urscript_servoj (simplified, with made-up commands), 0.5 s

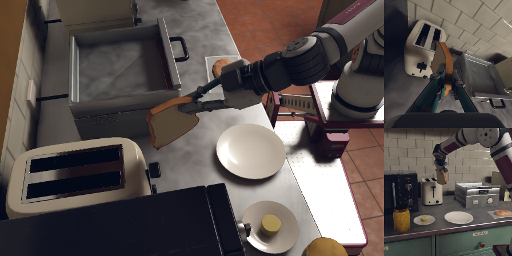R joints 15 24 -40 87 -43 40 46, 554 -559 324, -10 -84 -53, -89 -16 43, 10. Torso joints 497. Camera 1100 -551 881, -65 0 -76, 0 100 -1
servoj([0.2540, 0.4219, -0.6976, 1.5262, -0.7498, 0.7022, 0.7953])
rq_move(234)
set_torso([0.497])

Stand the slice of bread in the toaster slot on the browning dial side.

servoj([0.5909, 0.5772, -0.5303, 1.1860, -0.4533, 0.5483, 0.6825])
